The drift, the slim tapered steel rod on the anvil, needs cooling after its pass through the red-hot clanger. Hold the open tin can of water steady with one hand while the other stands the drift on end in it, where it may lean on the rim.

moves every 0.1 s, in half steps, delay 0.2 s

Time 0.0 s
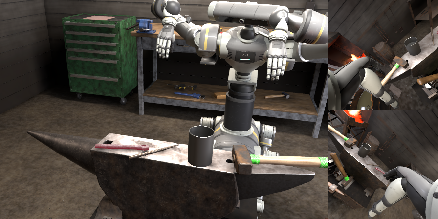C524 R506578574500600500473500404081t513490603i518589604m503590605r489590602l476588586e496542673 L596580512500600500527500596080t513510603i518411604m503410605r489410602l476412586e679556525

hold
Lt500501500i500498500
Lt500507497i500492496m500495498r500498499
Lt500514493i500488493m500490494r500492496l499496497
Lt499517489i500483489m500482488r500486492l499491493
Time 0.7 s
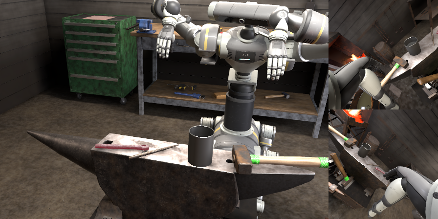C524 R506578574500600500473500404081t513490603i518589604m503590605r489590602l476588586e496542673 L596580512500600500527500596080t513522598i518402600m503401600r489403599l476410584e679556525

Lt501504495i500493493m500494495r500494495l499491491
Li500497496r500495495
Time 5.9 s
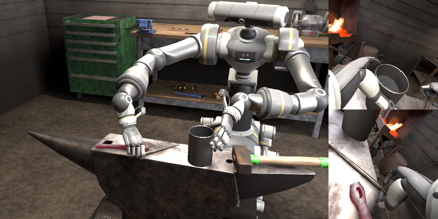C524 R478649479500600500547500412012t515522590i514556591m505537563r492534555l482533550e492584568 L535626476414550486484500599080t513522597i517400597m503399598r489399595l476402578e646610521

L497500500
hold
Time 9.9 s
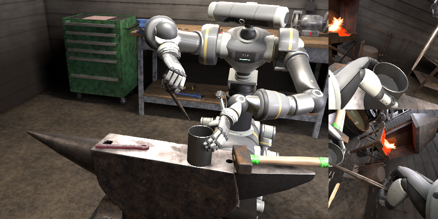C524 R505580461464587466566498425002t515528590i515547592m506538553r492536547l482535542e496558567 L534627476415550486484501599080t513511603i518417605m503417605r490420602l477422590e645610521

Lt499493502i500508502
hold
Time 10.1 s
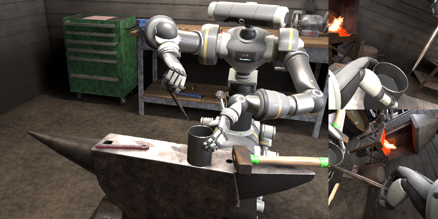C524 R505580461464587466566498425002t515528590i515547592m506538553r492536547l482535542e496558567 L534627476415550486484501599080t513511603i518417605m503417605r490420602l477422590e645610521

R504508502
R517528505498500501500
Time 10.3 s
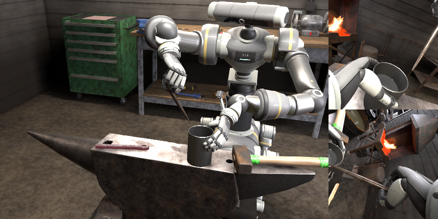C524 R505580461464587466566498425002t515528590i515547592m506538553r492536547l482535542e496558567 L534627476415550486484501599080t512512602i518417605m503417605r490420602l476422590e645610521

R529550507498500504500
R537566511498500504500
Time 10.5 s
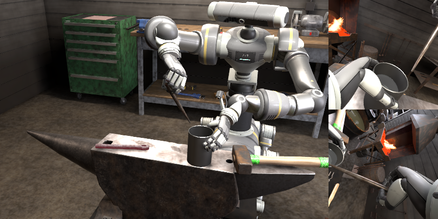C524 R506583461464587466566498425002t515528590i515547592m506538553r492536547l482535543e495559568 L534626476415550486484501599080t512512602i518417605m503418605r490420602l476422590e645610521

R543574512497500505500
R546578512497500505500e488526507 Lt500493501
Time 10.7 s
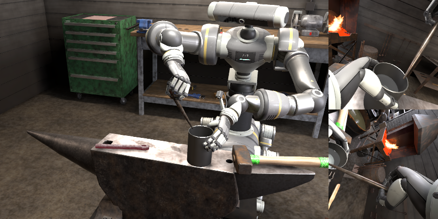C524 R510590462462586465566499425002t515528590i515547592m506538553r492536547l482535542e493561569 L534627476415550486484501599080t512512602i518417605m503418605r490420602l477422590e645610521

R543574512495500504500
R537566511497500503500
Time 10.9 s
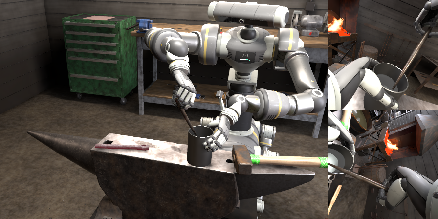C524 R515598464460584464566499425002t515528590i515547592m506538553r492536547l482535542e492563570 L534626476415550486484501599080t512512602i518417605m503418605r490420602l477422590e645610521

R530552509497498503500
R523538507
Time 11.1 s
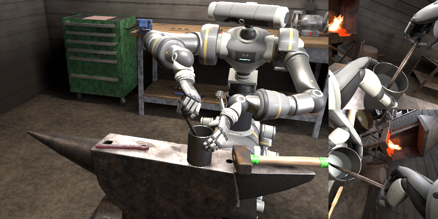C524 R518606465459583463566499425002t515528590i515547592m506538553r492536547l482535542e491565570 L534627476415550486484501599080t513511602i518417605m503417605r490420602l476422590e645610521

R517526505
R510518502501500502500
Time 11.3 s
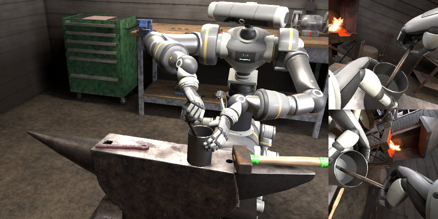C524 R521610466459583461567498425002t515528590i515547592m506538553r492536547l482535542e491567570 L534627476415550486484501599080t513511602i518417605m503418605r490420602l477422590e645610521

R504512502
R501506502
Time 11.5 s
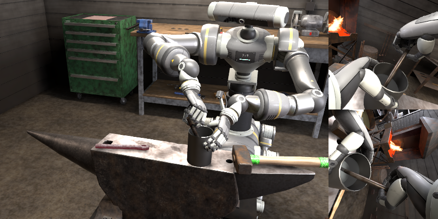C524 R522612466458582462567499426002t515528590i515547592m506538553r492536547l482535542e491567569 L534627476415550486484501599080t513511602i518417605m503418605r490420602l477422590e645610521

hold
hold
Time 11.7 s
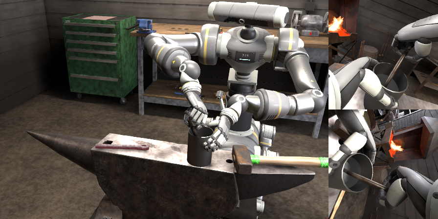C524 R522613466458582462567499425002t515528590i515547592m506538553r492536547l482535542e491568569 L534627476415550486484501599080t512511602i518417605m503418605r490420602l476422590e645610521

hold
Rt500506497i501493496
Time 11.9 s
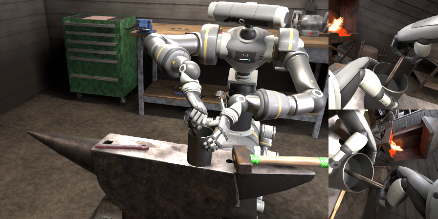C524 R522613466458582462567499426002t515528590i515547592m506538553r492536547l482535542e491568569 L534627476415550486484501599080t512511602i518417605m503418605r490420602l476422590e645610521

Rt500501500i500499500
Rt500499500i500501500
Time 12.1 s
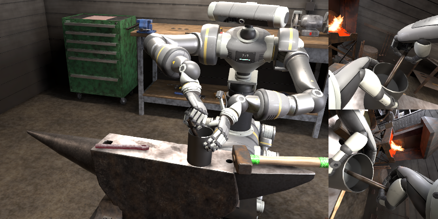C524 R522613466458582462567499426002t515528590i515547592m506538553r492536547l482535542e491568569 L534627476415550486484501599080t512511602i518417605m503418605r490420602l476422590e645610521

hold
Rt500499499i500501499 Li499509501r500503500
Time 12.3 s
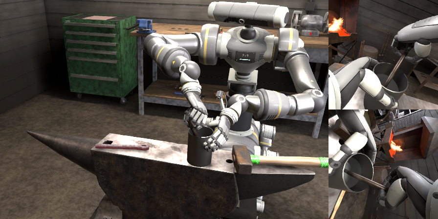C524 R522613466458582462567499425004t515527590i515548592m506538553r492536547l482535542e491568569 L534627476415550486484501599080t512511602i518417605m503418605r490420602l477422590e645610521

hold
Rt500496500i500504499
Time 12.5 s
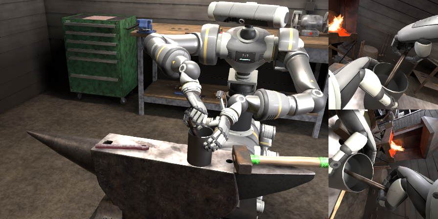C524 R522613466458582462567499425005t515526590i515549592m506538553r492536547l482535543e491568569 L534627476415550486484501599080t512511602i518417605m503418605r490420602l477422590e645610521

Rt499492501i499509500m500499504r500498502l500499501
Rt499494501m500499506r500499505l500498504
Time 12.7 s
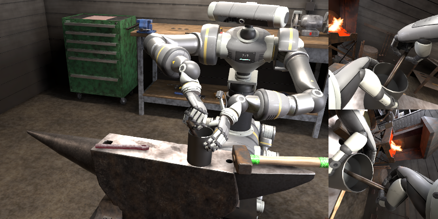C524 R522613466458582462567499425006t515525590i515550591m506538553r492536547l482535542e491568569 L534627476415550486484501599080t512511602i517417605m503417605r489420602l477422590e645610521

Rm500499506r500499504l500499503
Rt500501500m500500505r500500503l501499505
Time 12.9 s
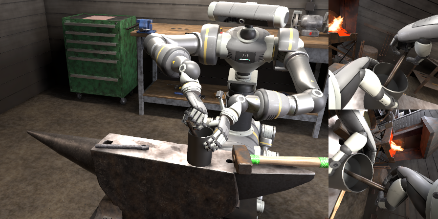C524 R522613466458582462567499425014t514520591i514556592m506537556r492534549l482534544e491568569 L534627476415550486484501599080t512511602i517417605m503417605r489420602l477422590e645610521

Rt500501500m500500504r500500502
Rl501499503
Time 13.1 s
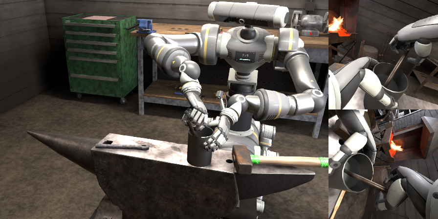C524 R522613466458582462567499425015t514520591i514558592m506537559r492534551l482533546e491568569 L534627476415550486484501599080t513511602i517417605m503417605r489420602l477422590e645610521

Rr500500502
Rl500500502
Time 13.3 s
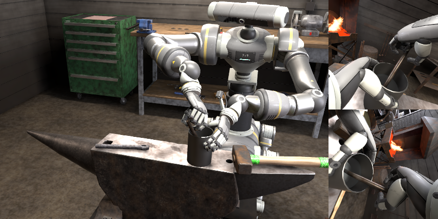C524 R522613466458582462567499425015t514520591i514558592m506537562r492534552l482533548e491568569 L534627476415550486484501599080t513511602i517417605m503417605r489420602l477422590e645610521

Rr500500502l500500501
hold
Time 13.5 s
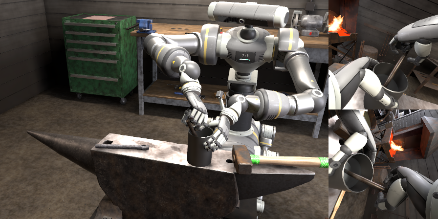C524 R522613466458582462567499425015t514520591i514558592m506537562r492534553l482532549e491568569 L534627476415550486484501599080t513511602i517417605m503417605r489420602l477422590e645610521

R501496502r500500502 Lt500497501i500505501m500502500r500502500
R507486505 Lt500499500i500501500m500501500r500501500
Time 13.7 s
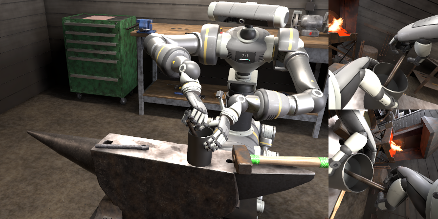C524 R522613466458582462567499425015t514520591i514558592m506537562r492534554l482533550e491568569 L534627476415550486484501599080t513511602i517417605m503417605r489420602l477422590e645610521

R510472510 Lt500501500i500499500m500499500r500499500
R513460516 Ll500499500
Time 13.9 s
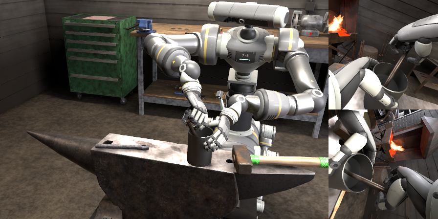C524 R523612467458582462567499425015t514520591i514558592m506537562r492534555l482533550e491567570 L534627476415550486484501599080t513511602i518416605m503417605r489420602l477422590e645610521

R508450519e491482515 L506496501t500501499i500499500m500499500r500499500l500498500
R495448522e488484520 L517490502t500501499i500499500m500498500r500498500l501500500
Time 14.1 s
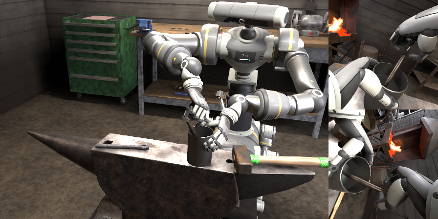C524 R524608468458582462567499426015t514520591i514558592m506537562r492534556l482533550e491565570 L534627476415550486484501599080t512512602i518415605m503416605r489419602l476421590e645610521

R485450523 L531482503t500504497i500497500m500496500r500496500l500497498
R476450522 L546470506t501508496i500491497m500489498r500490499l500494497
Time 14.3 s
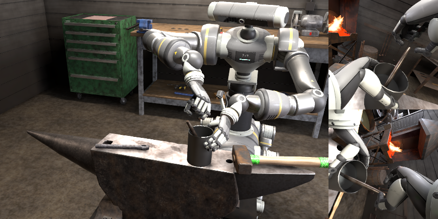C524 R524602470458582462567499425015t514520591i514558592m506537562r492534556l482533550e490563572 L536626476415550486484500599080t513513602i518415605m503416605r489418602l477421590e647610521

R471454521 L560464511t500511494i500487493m500487495r500485496l499488494e560480495
R468458521 L567458510t498513492i500487493m500485492r500482492l500487492e569472496
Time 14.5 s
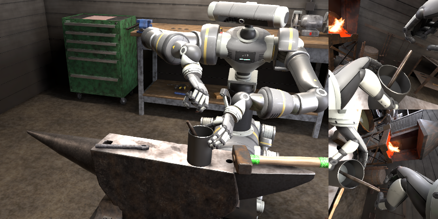C524 R522597473458582462567499426015t514520591i514558592m506537562r492534556l482533550e488561575 L540623477415550486484500599080t513516600i518411604m503412605r489414602l477420590e651609521

R468460521 L570454511t499510493i500488493l500486490e570472501
R471464518 L564452510t500505495i500491493m500493495r500492495l499487489e562472504
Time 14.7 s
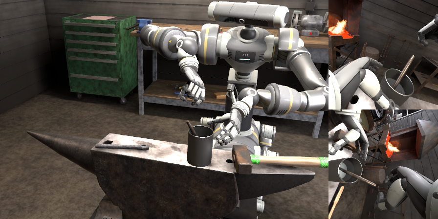C524 R518592475458582462567499425015t514520591i514558592m506537562r492534556l482533550e486559578 L547619478415550486484500599080t512524596i517405602m503403601r489403598l477412586e659606520

R477472513 L553458509t501500499i500493494e552474504
R482480509 L539468507t501498501i500495495e538480503
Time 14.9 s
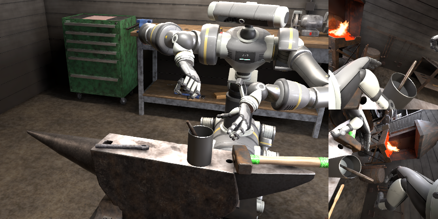C524 R515588477458582462567499426015t514520591i514558592m506537562r492534556l482533550e485558581 L555613479415550486484500599080t512529592i517399598m503397597r489397594l477406581e666603521

R487486506 L527480504t501497503i500499499l499497497e525486503
L513490500t500498502i500501500
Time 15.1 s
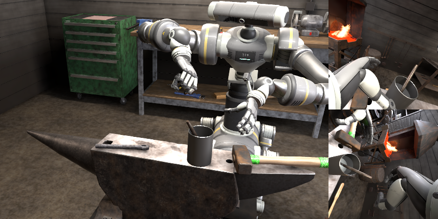C524 R513586478458582462567499426015t514520591i514558592m506537562r492534556l482533550e484557582 L559610480415550486484500599080t513528592i517396595m503396596r489396594l476402577e670601521

Lt500498502
hold
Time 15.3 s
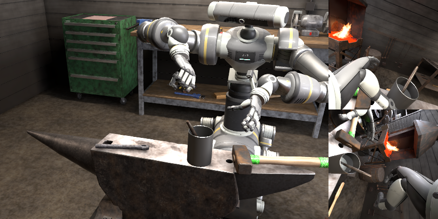C524 R512585478458582462567499426015t514520591i514558592m506537562r492534556l482533550e484557583 L561608480415550486484500599080t513526594i517396595m503396596r489395593l476401577e672600522

L500502500
hold
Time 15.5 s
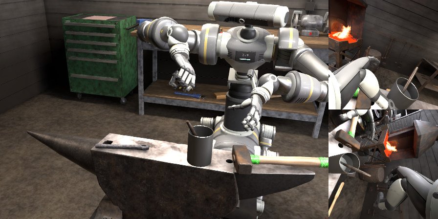C524 R512585478458582462567499426015t514520591i514558592m506537562r492534556l482533550e484557582 L561608480415550486484500599080t513525595i517397595m503396596r489395593l476401577e672600522

hold
hold
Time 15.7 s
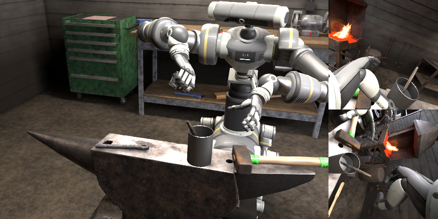C524 R512585478458582462567499425015t514520591i514558592m506537562r492534556l482533550e484557582 L561608480415550486484500599080t513525595i517397595m503396596r489395593l476401577e672600522

hold
hold
